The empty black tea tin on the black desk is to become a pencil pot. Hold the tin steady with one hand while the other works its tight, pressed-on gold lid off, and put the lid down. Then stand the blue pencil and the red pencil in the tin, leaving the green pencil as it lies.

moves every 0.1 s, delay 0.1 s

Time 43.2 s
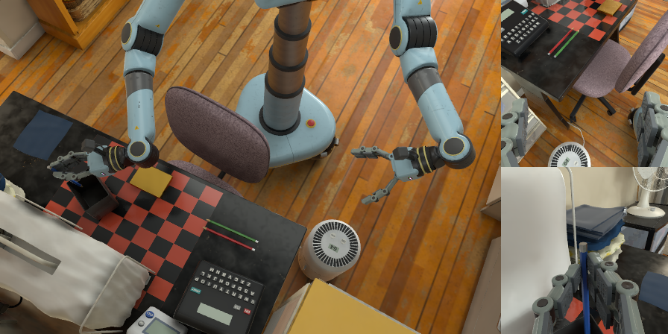C568 R374744344402514483483500599006e427720432 L565735339418557494493500600104e599701421

R500519501
R500512501
R500506501
hold
hold
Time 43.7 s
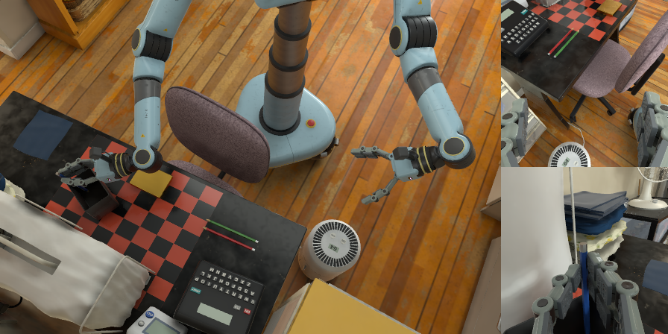C568 R374752345403514483482500598006e430721431 L565735339418557494493500600104e599701421

R500499500
hold
hold
R500500500500500500516
hold
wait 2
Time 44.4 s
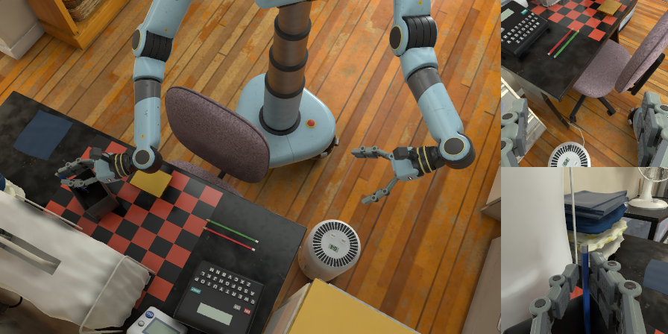C568 R374752344403514483482500598023e430721431 L565735339418557494493500600104e599701421

R500499501
hold
hold
hold
hold
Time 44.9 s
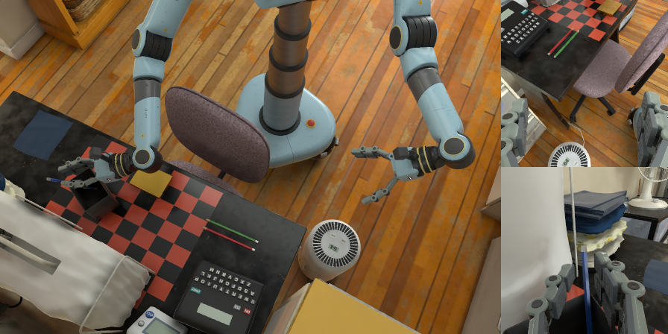C568 R374752345403514483482500598023e430721431 L565735339418557494493500600104e599701421

hold
R503494501
R507487501
R513481500499501498500
R519480499499502496500
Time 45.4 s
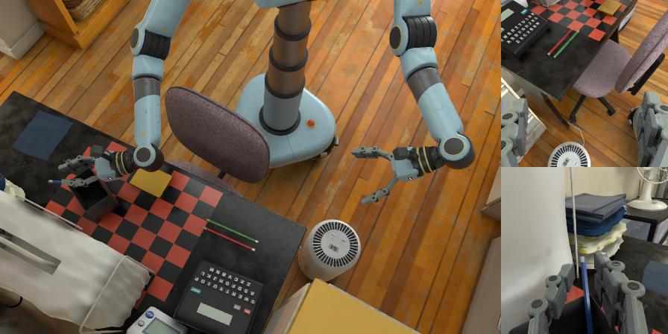C568 R377748345403515483483500598023e428721432 L565735339418557494493500600104e599701421

R529490494498504490500
R538503489497506484503
R546514484496507479500
R551520481496508476500
R552522481496509475500
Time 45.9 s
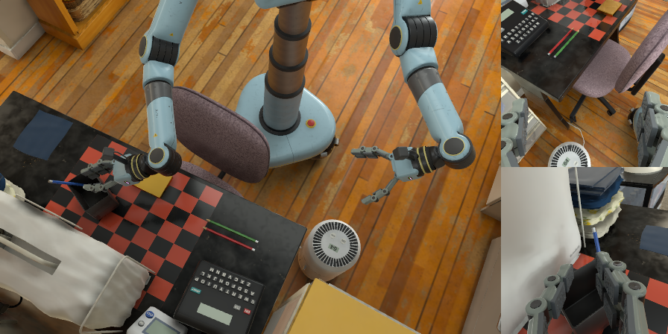C568 R397750339410543491494509599026e439723423 L565735339418557494493500600104e599701421

R553522481497508475500
R553522481497508475500
R553522482497508475500
R554521482497508475503
R554520482497508475500
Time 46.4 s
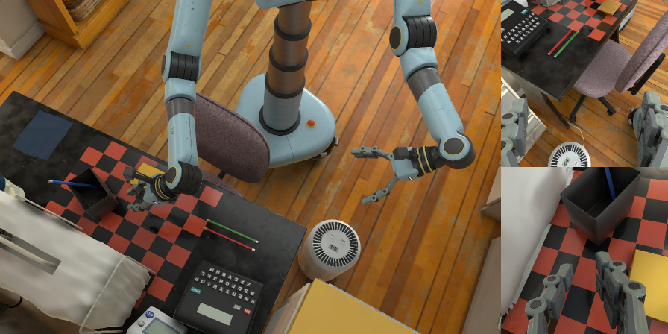C568 R426761329437578499514512598026e454720409 L565735339418557494493500600104e599701421

R555519482497508475500
R555519482497508475500
R555518482497508475500
R555517483497508475500
R551516485496508477500
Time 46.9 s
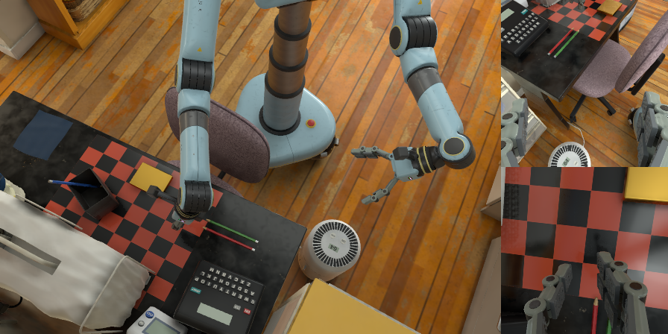C568 R455771319477597502532505595029e463713398 L565735339418557494493500600104e599701421

R546514487497507479503
R532509491498505485500
R518504494498503491500
R507502498
hold
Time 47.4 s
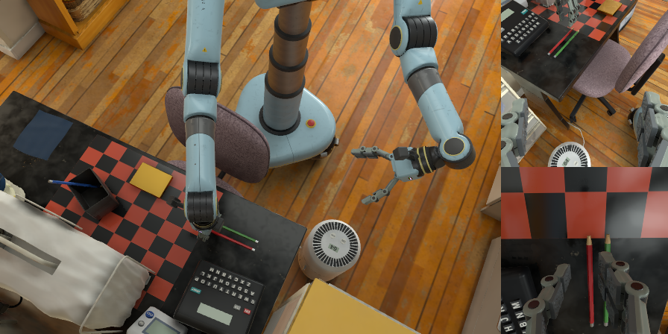C568 R470775315499600500540500592032e467710394 L565735339418557494493500600104e599701421

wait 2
R500500500
hold
R500502500
R500507499
R500514499
R499519498500499500500
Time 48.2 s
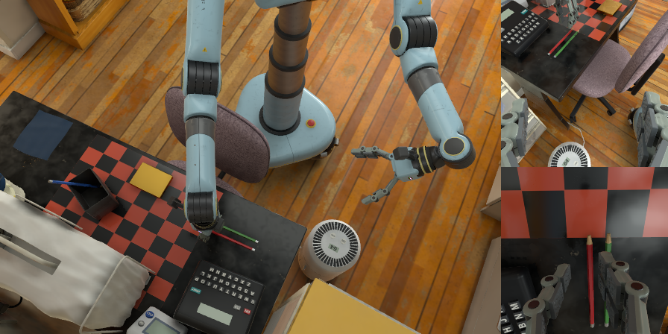C568 R470777314500600500540500592032e467708393 L565734339418557494493500600104e599701421

R499520498
R500517499
R500513500
R500508500
R500504500
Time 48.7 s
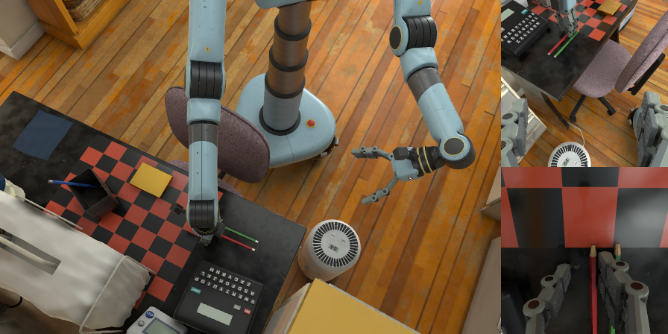C568 R470786314500600500539500592032e470703389 L565734339418557494493500600104e599701421

R500504500500500500490
R500504501500500500490
R499505501500500500490
R499504501500500500477
hold
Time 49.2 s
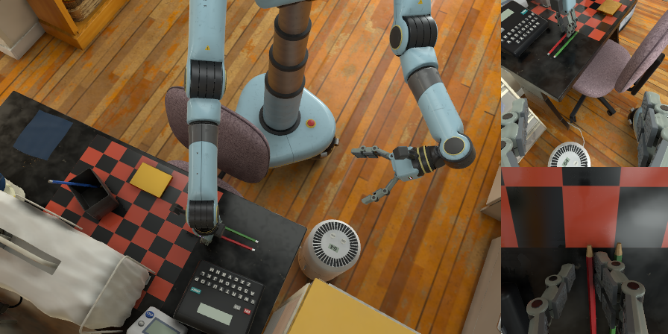C568 R470786313501600500539500592020e470703389 L565734339418557494493500600104e599701421

hold
hold
hold
hold
hold
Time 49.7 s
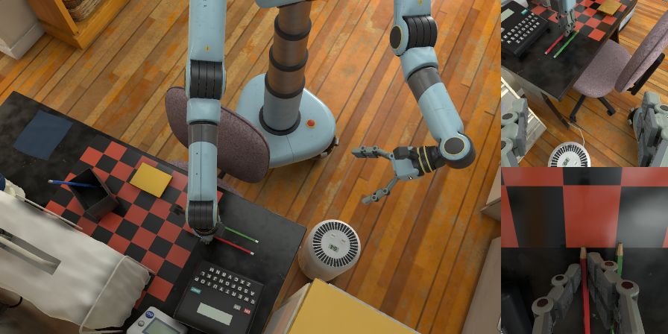C568 R470786313501600500539500592006e470703389 L565734339418557494493500600104e599701421

R499498501
R498491501500500502500
R492479501499498504500
R484469503498495507500
R470466504497491513500
R459468505495488518500
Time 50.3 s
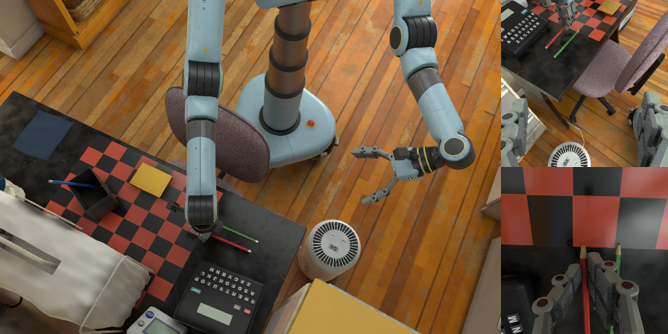C568 R466777314493600497534505594006e465711396 L565734339418557494493500600104e599701421

R452468507494486521500
R450467509494485522500
R449466509494485524500
R450465508493485524500
R451465509493485524500
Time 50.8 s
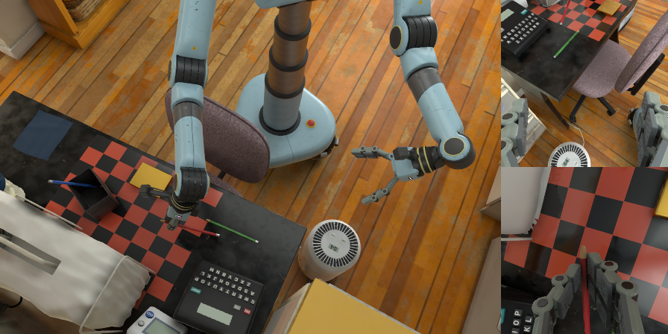C568 R441760317459589479504524597006e452720410 L565734339418557494493500600104e599701421

R451465510494485524500
R453465510494485525500
R455465509494485525500
R456464510494485525500
R456463510495485525500
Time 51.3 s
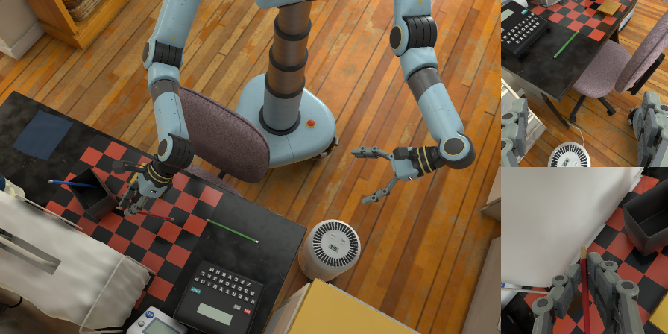C568 R416743322435562455466529589006e431720426 L565735339418557494493500600104e599701421

R457461509496486525500
R458461509496486525500
R461466508497487525500
R464473508499488524500
R471483507500490519500
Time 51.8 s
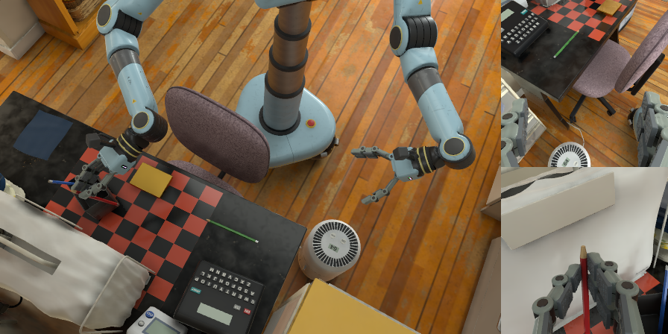C568 R394724327429526435436512575006e405699439 L565734339418557494493500600104e599701421

R479492506501493514500
R489497504501497508500
hold
R500499500500500500500
hold
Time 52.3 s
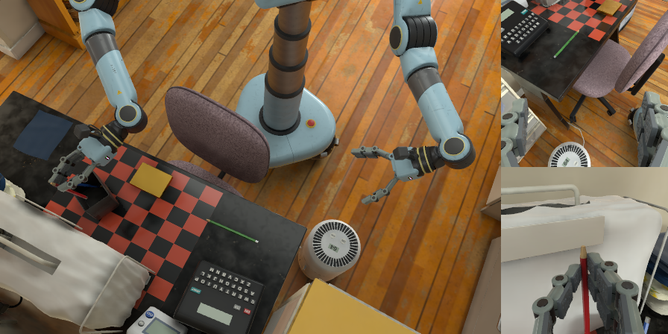C568 R387721329431514429428500570006e400690441 L565735339418557494493500600104e599701421

R500500501
R500501501
R500507501
R500516500
R500530501
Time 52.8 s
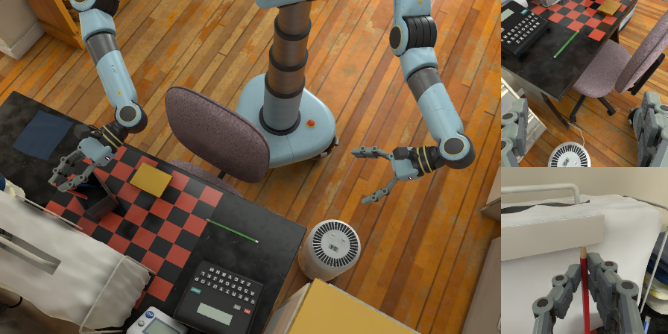C568 R386723329431514429428500570006e402695442 L565735339418557494493500600104e599701421

R500541501
R500547502
R501546502
R501539501
R501531501
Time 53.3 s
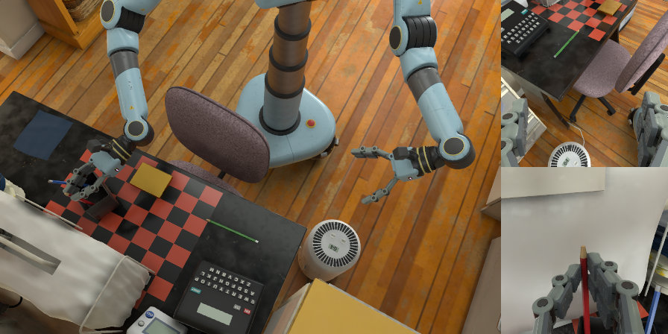C568 R386745328431514429428500570006e416714445 L565735339418557494493500600104e599701421

R501522501
R501515502
R500508501
R499504501
hold
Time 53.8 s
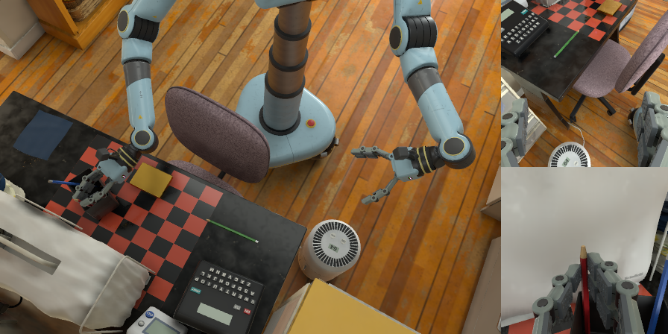C568 R386753328431514429428500570006e420718444 L565735339418557494493500600104e599701421

hold
hold
R500499500500500500516
hold
hold
hold
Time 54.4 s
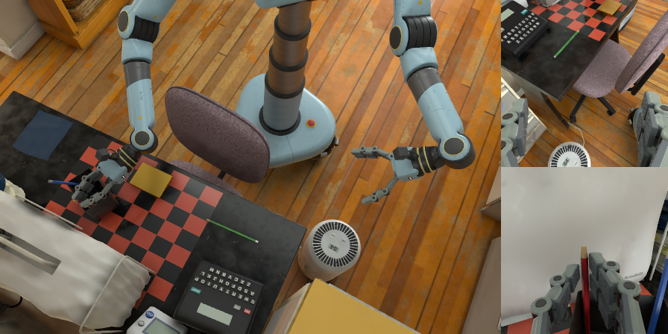C568 R386754328431514429428500570022e420718444 L565735339418557494493500600104e599701421

hold
hold
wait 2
R502494502
R505487505
R508476509
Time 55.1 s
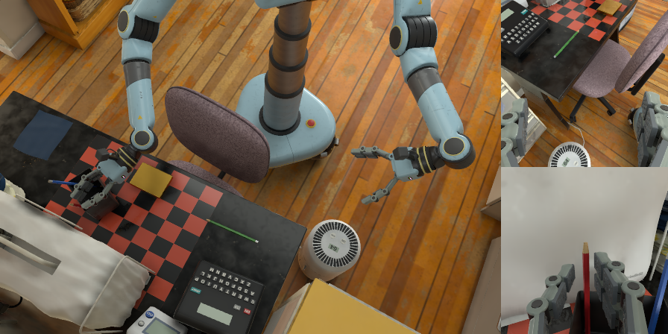C568 R387752329431514429428500570023e418717445 L565735339418557494493500600104e599701421

R513469513500500500505
R518466517
R521467521500500500521
R521471521
R519475519500500500529
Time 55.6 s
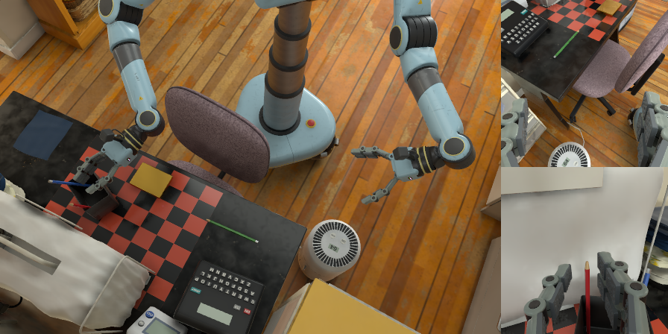C568 R394738337431514429428500569034e408707450 L565735339418557494493500600104e599701421

R517478517
R516480516499500501526
R514483515
R512486512500501500503
R507490508500501500500
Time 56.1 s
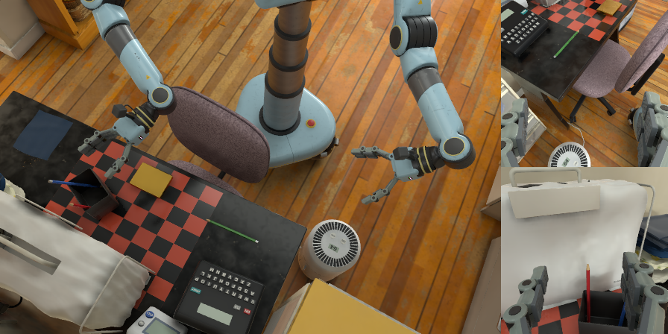C568 R404727347432514428427500569078e400695451 L565735339418557494493500600104e599701421

R503494504
hold
hold
hold
hold
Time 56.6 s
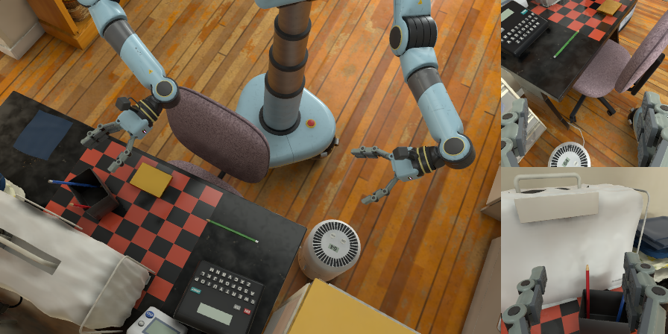C568 R405725348431514429428500569078e399693451 L565735339418557494493500600104e599701421

hold
hold
hold
hold
hold
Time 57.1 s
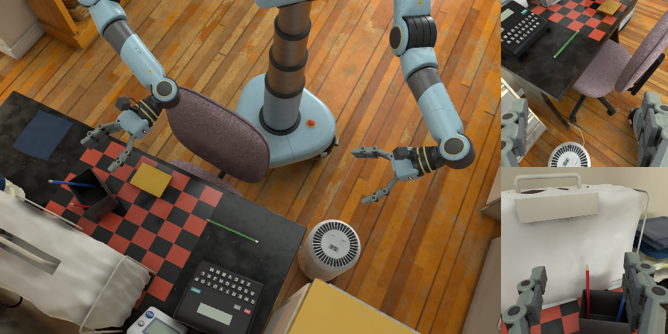C568 R405725348431514429428500569078e399693451 L565735339418557494493500600104e599701421

done
